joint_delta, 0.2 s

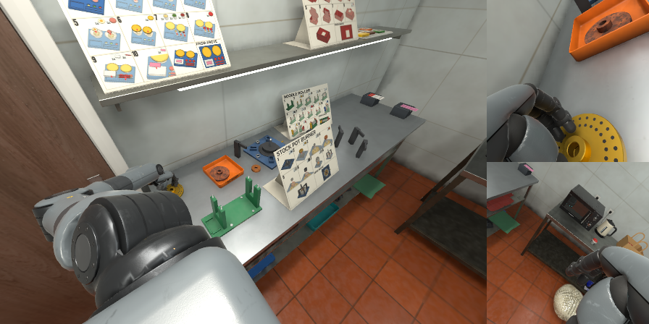R joints 45 99 -13 100 -85 83 -159, 510 -330 586, 0 0 -100, 100 0 0, 96, tips 17 -13 122, 29 106 123, 6 107 125, -18 107 121. L joints -41 53 19 68 93 -25 -29, 147 762 37, 0 1 -100, -83 -56 0, 38, tips 17 -19 124, 26 -74 125, 6 -74 124, -13 -40 67. Torso joints 858. Base. Head 54 43. Camera 98 67 768, 43 60 -68, 81 -58 0

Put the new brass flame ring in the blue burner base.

R500500500500499500500500t500500500 L521491496476503497478493t500497500i500504500m500503500r500500500 B500500500
